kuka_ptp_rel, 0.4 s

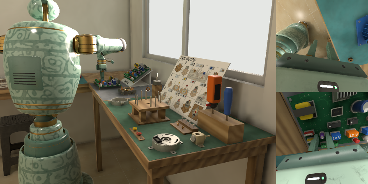R joints 100 26 -102 76 -116 92 81, 593 -157 45, 0 0 -100, -85 -52 0, 24. L joints 91 60 -83 123 120 -111 -1, 434 254 95, 0 0 -100, 99 -17 0, 32. Torso joints 237. Base. Camera -1164 -739 389, 96 16 -24, 16 -99 -1

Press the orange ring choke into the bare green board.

R: PTP_REL {A1 4.47, A2 6.72, A3 0.03, A4 7.71, A5 0.48, A6 3.40, A7 0.08}
L: PTP_REL {A1 0.07, A2 -0.09, A3 -0.04, A4 0.02, A5 0.04, A6 -0.06, A7 0.14}
